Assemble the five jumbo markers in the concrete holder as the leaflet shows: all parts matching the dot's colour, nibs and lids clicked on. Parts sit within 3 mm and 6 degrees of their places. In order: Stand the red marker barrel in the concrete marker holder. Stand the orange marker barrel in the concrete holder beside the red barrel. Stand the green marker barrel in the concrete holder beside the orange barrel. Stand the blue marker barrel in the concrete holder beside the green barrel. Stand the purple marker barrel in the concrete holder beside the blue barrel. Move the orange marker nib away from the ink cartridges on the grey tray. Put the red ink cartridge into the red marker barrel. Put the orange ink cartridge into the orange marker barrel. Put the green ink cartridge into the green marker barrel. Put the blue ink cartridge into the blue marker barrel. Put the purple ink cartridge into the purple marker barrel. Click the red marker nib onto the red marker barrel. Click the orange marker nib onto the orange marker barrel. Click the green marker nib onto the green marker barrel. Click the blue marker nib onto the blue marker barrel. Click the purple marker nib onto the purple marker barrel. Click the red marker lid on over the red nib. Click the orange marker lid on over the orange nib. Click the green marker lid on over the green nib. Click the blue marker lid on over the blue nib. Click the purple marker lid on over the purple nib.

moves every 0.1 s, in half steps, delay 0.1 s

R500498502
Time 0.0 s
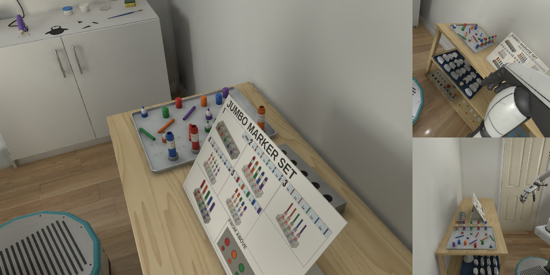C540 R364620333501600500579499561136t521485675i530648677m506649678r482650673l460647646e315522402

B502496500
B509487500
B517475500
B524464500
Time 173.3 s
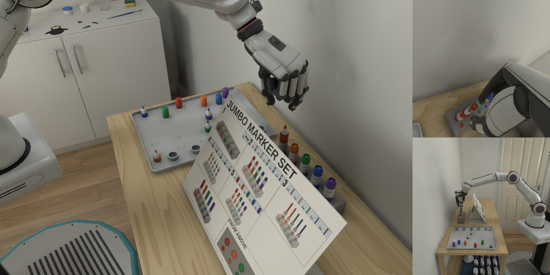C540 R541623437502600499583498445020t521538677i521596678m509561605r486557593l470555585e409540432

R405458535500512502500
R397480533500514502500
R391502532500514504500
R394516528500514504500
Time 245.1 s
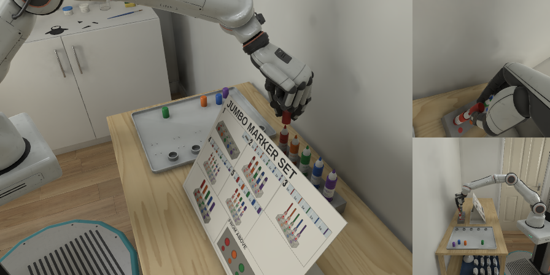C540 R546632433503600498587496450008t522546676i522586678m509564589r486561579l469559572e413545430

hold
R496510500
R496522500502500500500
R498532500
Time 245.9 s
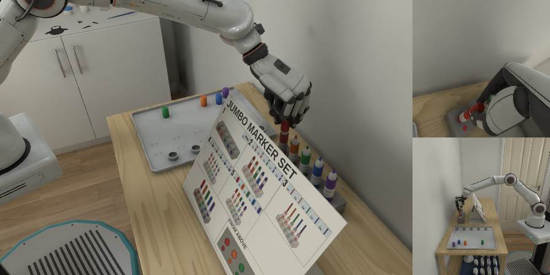C540 R545640433503600498587497450008t522546676i522586678m509564589r486561579l469559572e415546431

R496518500
R494516500
R494512500
R496500500
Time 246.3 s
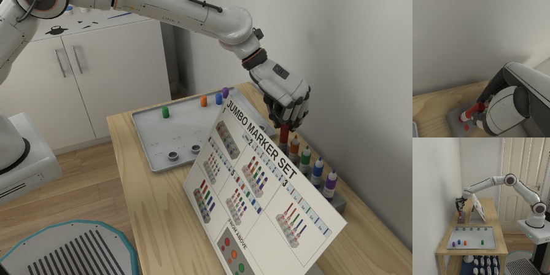C540 R546642433503600498587496450007t522546676i522586678m509564589r486561579l469559572e415547431

R498488500
R500486500
hold
hold
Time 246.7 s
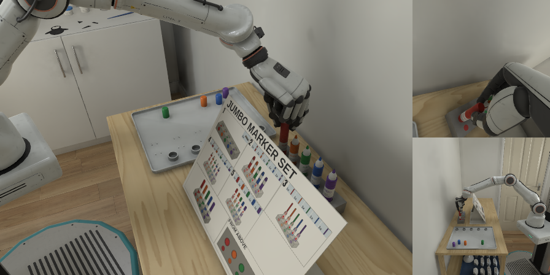C540 R546641433503600498587497450008t522546676i522586678m509564589r486561579l469559572e415547431

hold
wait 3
R496496498
hold
hold
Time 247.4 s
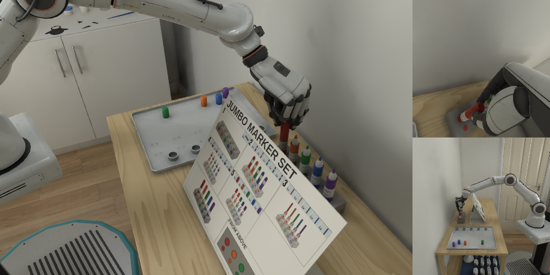C540 R545640433503600498587497450008t522546676i522586678m509564589r486561579l469559572e415546431

hold
R498502502t502524492i505474490m500500501
R498506500t502523492i504476491
R498504500t501508498i501492498m500499500
R498500500t500499500i499501500m500500499
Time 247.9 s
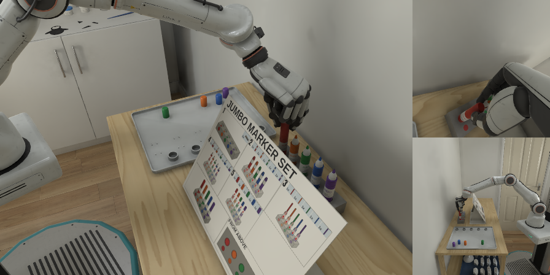C540 R545642433503600498587497450007t522546676i523586678m509564589r486561579l469559572e415547431

Rt500498500i500501500
Rt500498500i500502500
Rt500498500i499502500
Rt500495500i499506500m500499503r500499502l500499502
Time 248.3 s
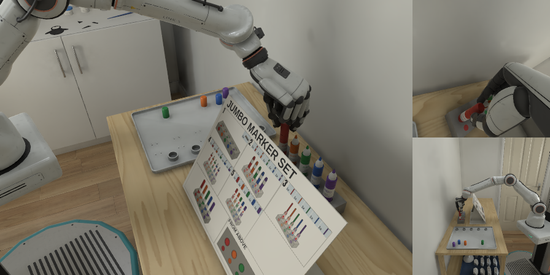C540 R546642433503600498587497450012t522543676i522588678m509564588r486561579l469559572e415547431

Rt500494500i499507499m500496506r500500505
Ri500505500m500498510r500498505l501497507
Rm500500506r500497509l501499504
Rm500500504l501498507
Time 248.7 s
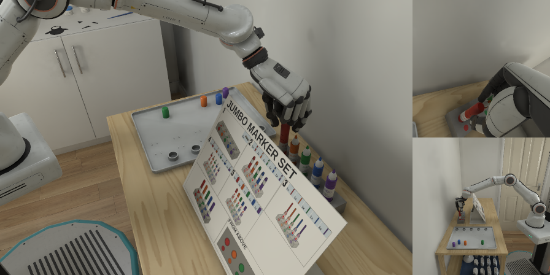C540 R546642433503600498587497450019t522538676i522596678m509561596r486560585l469557577e415547431

Rm500502505r500501505l501499506
Rm500502505r500500503
Rm500502505r500500503
Rr500499502l500500501
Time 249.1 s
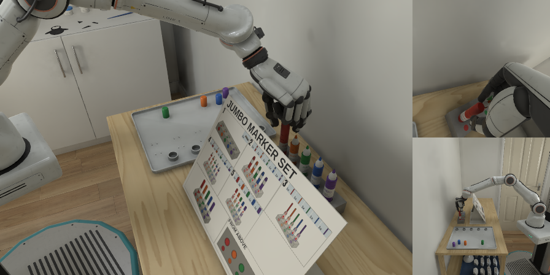C540 R546642433503600498587497450021t522537676i522596678m509563602r486558592l470556583e415547431

R498494500m500499502
R498478500r500499501
R496458502m499499502
R487442515
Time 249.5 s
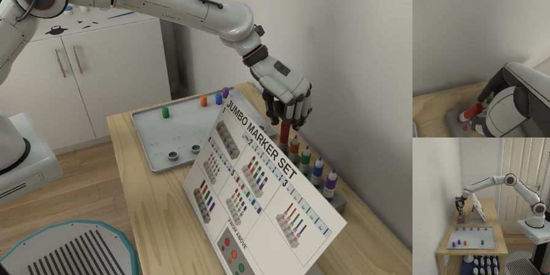C540 R546639433503600498586497450020t522537676i522596678m509562604r486557594l469556584e415546431

R473440534
R455462561500500502500
R442492580
R438516586
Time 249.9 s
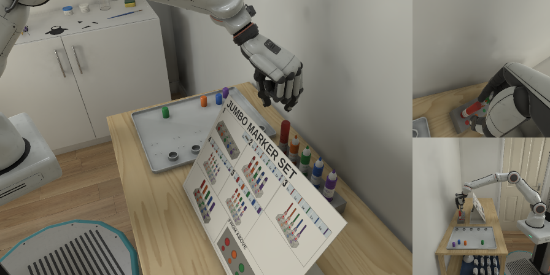C540 R539630442503600499586497450020t522537676i522596678m508562606r486557594l469556584e409541433

R438526586
R440534582
R440538582
R442538582502500504500
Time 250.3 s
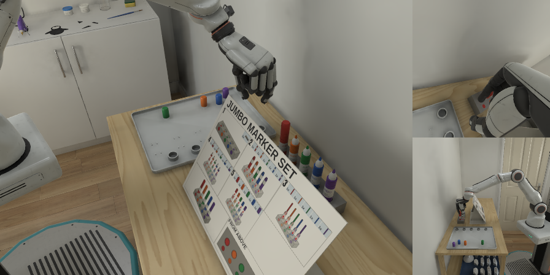C540 R526636461503600498586497450020t522537676i522596678m508562606r486557594l469556584e403537439

R440542582
R440544580
R440544580
R442540580
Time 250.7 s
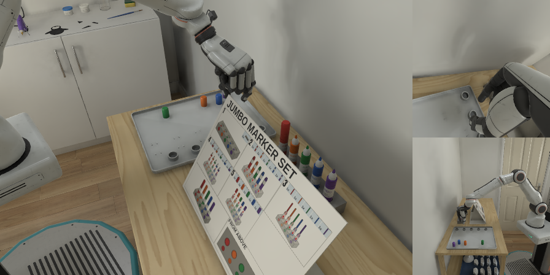C540 R513645479502600499586498450020t522537676i522596678m508562606r486557594l469556584e399537447

R442540580502500502500
R442540580
R442538580
R442534580502498502500
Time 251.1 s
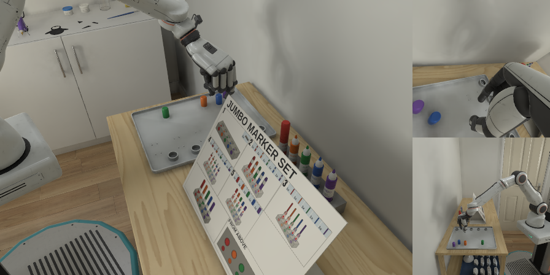C540 R501654497501600499586499449020t522537676i522596678m508562606r486557594l469556584e397539455

R446526576
R455516561m499500500
R467508544i501500500
R480504523
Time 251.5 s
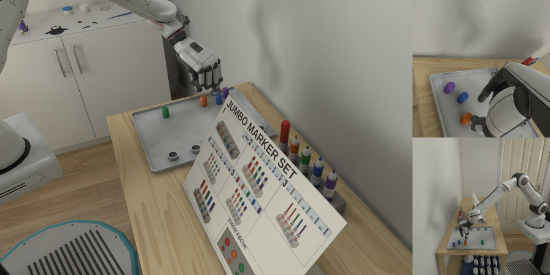C540 R490660512501600499587499450020t522537676i522596678m508562606r486557594l469556584e395542463

hold
hold
hold
hold
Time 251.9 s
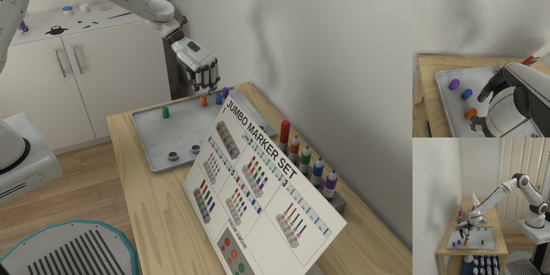C540 R489660514500600500587500450020t522537676i523595678m508562606r486557594l469556584e394542465

Rm499500500
R502498496
hold
Rm499500500
hold
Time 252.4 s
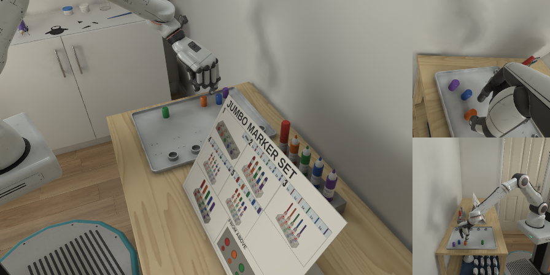C540 R489660514500600500587500450020t522537676i523595678m507562606r486557594l469556584e394542464

Ri501500500m499500500
R498502498m499500500
R494520498i501500500
R492538495i501501500m499500500
R494544496m499500500
R496536498
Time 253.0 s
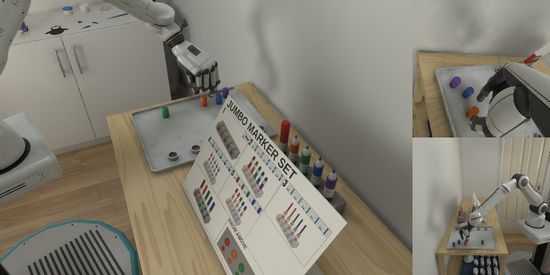C540 R488664513500600500587500450020t522537676i525595678m506562606r486557594l469556584e395544465

R498520498m499500500
Ri501500500
hold
Rt500501501i499499500
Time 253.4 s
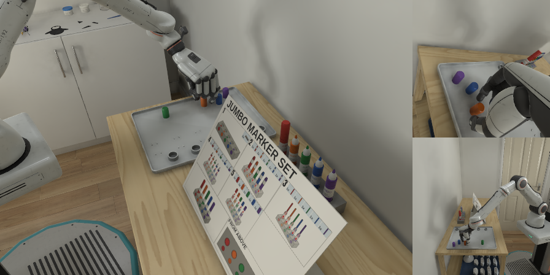C540 R488670513500600500587500450020t522537676i527596678m505562606r486557594l469556584e396546467

Rt500503501i499498500
Rt500504500
Rt500506500i500497500
Rt500505500i500497500m499500500
Rt500504500i500497499
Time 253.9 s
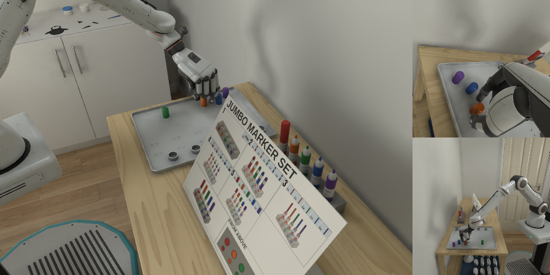C540 R488670513500600500587500450015t522541677i527594679m505562605r486557594l469556584e396546467

Rt500505500i500496499
Rt500505500
Rt500505500i500499500m499500500
Rt500505500i499499500m500501501
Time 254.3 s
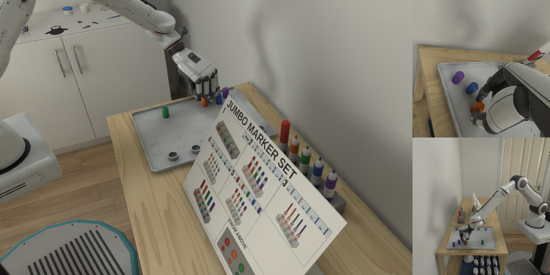C540 R488670513500600500587500450008t522547677i527591678m504561605r486557594l469556584e396546467

Rt500502499i498501499m501501500r500500499l501500500
Rt500506498i498495498m502500497r500501497l501500498
Rt501510496i499490497m502499495r500500496l501501496
Ri499489497m502500495r500500496
